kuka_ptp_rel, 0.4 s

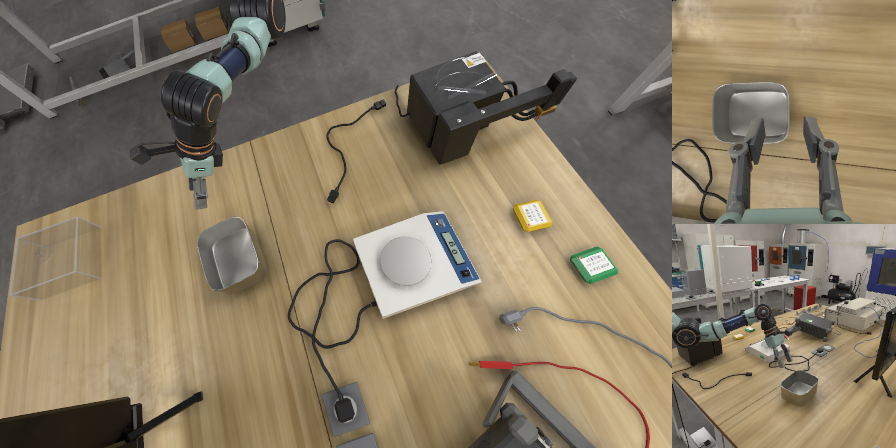R joints 30 43 65 -22 -87 51, 519 -397 219, 10 -49 -87, -99 -13 -5, 44. Torso joints 302. Base. Camera 946 -134 766, -41 0 -91, 32 94 -14

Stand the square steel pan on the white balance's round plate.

PTP_REL {A1 0.02, A2 -0.08, A3 0.18, A4 0.01, A5 -0.09, A6 -0.06}
SET_torso({t1 -34.5})
